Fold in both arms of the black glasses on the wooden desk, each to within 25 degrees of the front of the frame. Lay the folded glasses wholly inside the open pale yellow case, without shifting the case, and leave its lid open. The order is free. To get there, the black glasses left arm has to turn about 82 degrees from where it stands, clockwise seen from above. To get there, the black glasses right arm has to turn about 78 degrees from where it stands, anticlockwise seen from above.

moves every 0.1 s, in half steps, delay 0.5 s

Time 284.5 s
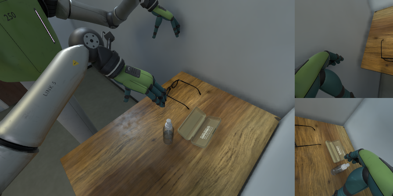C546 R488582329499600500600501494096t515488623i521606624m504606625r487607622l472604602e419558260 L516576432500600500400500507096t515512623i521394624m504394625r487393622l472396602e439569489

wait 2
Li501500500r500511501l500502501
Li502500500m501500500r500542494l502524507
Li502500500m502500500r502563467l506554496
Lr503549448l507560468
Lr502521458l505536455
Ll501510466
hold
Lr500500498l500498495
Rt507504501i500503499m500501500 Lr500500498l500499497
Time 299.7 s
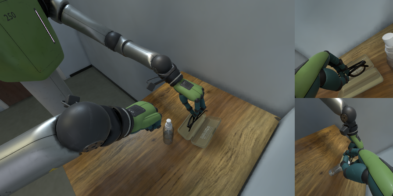C546 R488589306508599507562490578000t533578595i529610621m505541564r490538559l478538555e395552247 L533610333524595479428532562000t515460623i523447625m506446625r490457556l478458551e452575425

L498538494502502495500e502494495
L498528496501500497500e503496497
L500516500m499512493e504496498
L500506500e503496501
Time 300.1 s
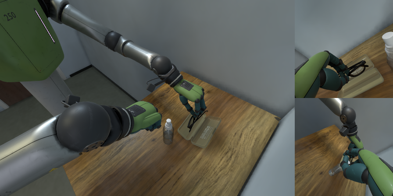C546 R488589307508599507562490578000t533578595i529610621m505541564r490538559l478538555e395552247 L534611333525594479428533561000t515460623i523447625m506446625r490457556l478458551e452575425

Lt501484494i499507497m500509495
Lt501495498i500503499m501503498
Lt501500500i500499500m501499500
Lt500501500m501498500
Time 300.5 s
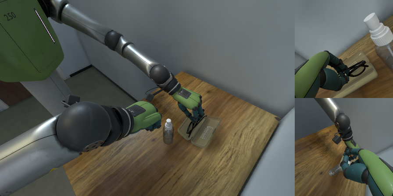C546 R488589307508599507562490578000t533578595i529610621m505541564r490538559l478538555e395552247 L534619331530593482430535563000t515460623i523447625m506446625r490457556l478458551e452574424

Lt500501500i499498500
Lt500502500i500497500m500498500
Lt500503500i500497500m500497500
Lt500502500i500497500m500497500r500501502l500501501
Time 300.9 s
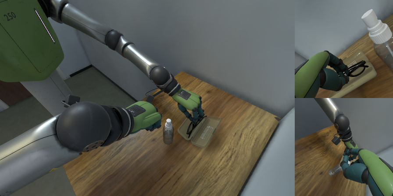C546 R488589307508599507562490578000t533578595i529610621m505541564r490538559l478538555e395552247 L533620331530593482430535563000t514461624i524446625m505446625r490457556l478458551e453573425

Lt500502500r500502504l501502503
L500494500l501503504
L498488501i500499500m500499500r500501506l501501505e508490510
L498478501e515480516
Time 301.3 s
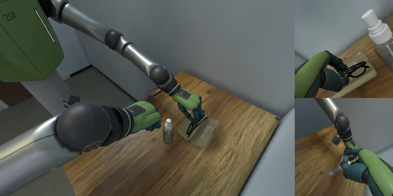C546 R488589307508599507562490578000t533578595i529610621m505541564r490538559l478538555e395552247 L534620331530593482430535563003t514463624i523444625m506444625r490457556l478458551e453573425

L502472499r500500504l500500503e520470511
L529476492499500507500m501500500e526444483
L558482487498498512500r500500502l500500502e525426445
L560484489497498510500e510440429
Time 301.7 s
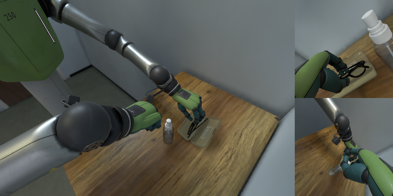C546 R488589307508599507562490578000t533578595i529610621m505541564r490538559l478538555e395552247 L533619331530593482430535563009t514465624i523441625m506441625r490459559l479460554e453573425

L544490491498498505500e495466435
L524496497
L507500497498500501500
hold
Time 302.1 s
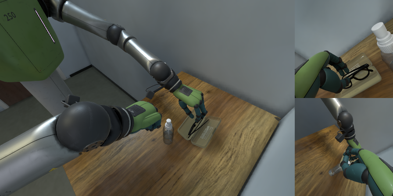C546 R488589307508599507562490578000t533578595i529610621m505541564r490538559l478538555e395552247 L536615331529594481430534563010t514466624i523440625m506440625r490459564l479461558e457566425

hold
hold
hold
L497508503
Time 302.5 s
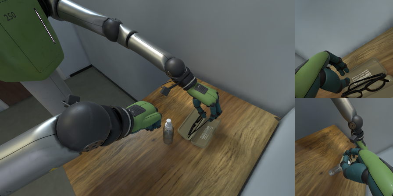C546 R488589307508599507562490578000t533578595i529610621m505541564r490538559l478538555e395552247 L545612328524595480427531561010t514466624i523440625m507440625r490459566l479461560e457557412

L496516506
L496522506
L495520504499500498500
L491510510495500493500
L482502518491500489500e511522571
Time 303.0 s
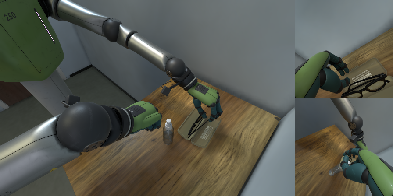C546 R488589307508599507562490578000t533578595i529610621m505541564r490538559l478538555e395552247 L545613328524595480427531561010t514466624i523440625m507440625r490459566l479461560e457557412

L474500521485500484500e503540581
L473500518481502480500e483564570
L475502519480502478500e463582554
L478504520480500478500e449588538
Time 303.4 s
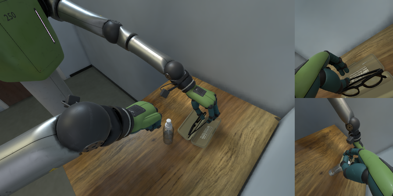C546 R488589307508599507562490578000t533578595i529610621m505541564r490538559l478538555e395552247 L544616329525595480428532561010t514466624i523440625m507440625r490459566l479461560e457559413

L482506518482500477500e442584521
L483506518484500481500e443572508
L491500510491498489500e465542504
L497486503e494506507
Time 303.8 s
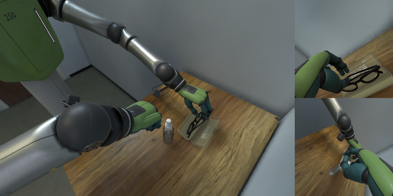C546 R488589307508599507562490578000t533578595i529610621m505541564r490538559l478538555e395552247 L541616333533590472431544558010t514466624i523440625m507440625r490459566l479461560e457568428

L499468498504500505500e527472519
L497458499510500513500t501504500i500496500m500496500
L496450500517500521500t501510500i500491500m500491500
L493446499521500526500t500514500i500486500m500486500
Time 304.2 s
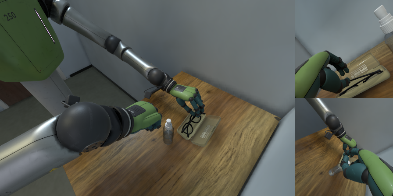C546 R488589307508599507562490578000t533578595i529610621m505541564r490538559l478538555e395552247 L537617336547579460440562551010t514466624i523440625m507440625r490459566l479461560e445585434

L493448499522500528500
L491456499522500528500
L493462499518500523500
L495472498514500518500
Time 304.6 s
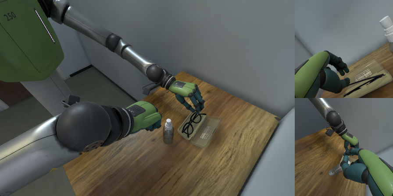C546 R488589307508599507562490578000t533578595i529610621m505541564r490538559l478538555e395552247 L536612337548578460440562550010t514466624i523440625m507440625r490459566l479461560e449581438

L497484499508500510500
hold
hold
hold
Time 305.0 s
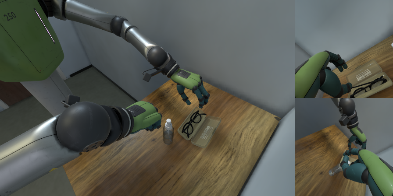C546 R488589307508599507562490578000t533578595i529610621m505541564r490538559l478538555e395552247 L533600337530592475429539559038t515480624i523426625m507426625r490459566l479461560e461561439

L499500498
hold
L500500500
hold
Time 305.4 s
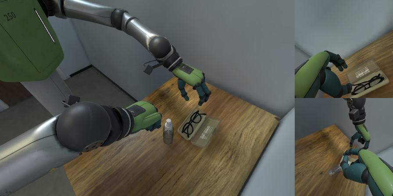C546 R488589307508599507562490578000t533578595i529610621m505541564r490538559l478538555e395552247 L532597337523596481427529561040t514480624i523426625m507426625r490459566l479461560e463554437

hold
hold
hold
hold
hold
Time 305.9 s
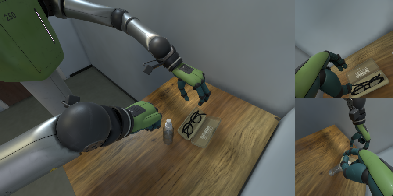C546 R488589307508599507562490578000t533578595i529610621m505541564r490538559l478538555e395552247 L532597337523596481427529561040t514480624i523426625m507426625r490459566l479461560e463554437

hold
hold
hold
hold
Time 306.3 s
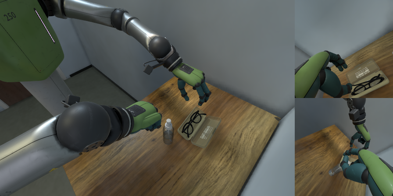C546 R488589307508599507562490578000t533578595i529610621m505541564r490538559l478538555e395552247 L532597337523596481427529561040t514480624i523426625m507426625r490459566l479461560e463554437

done
